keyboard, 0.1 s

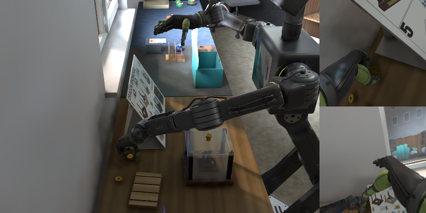R 28 477 1237, -50 47 -72, -86 -35 37, 96, tips 15 -12 123, 21 106 124, 4 106 125, -13 107 122, -28 104 102. L -146 935 1068, 0 100 1, 80 0 -59, 27, tips 15 -18 125, 15 -76 125, 6 -44 75, -10 -40 66, -21 -39 59. Camera 1754, -1 54 84, 100 2 0

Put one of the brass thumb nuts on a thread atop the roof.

L> f2
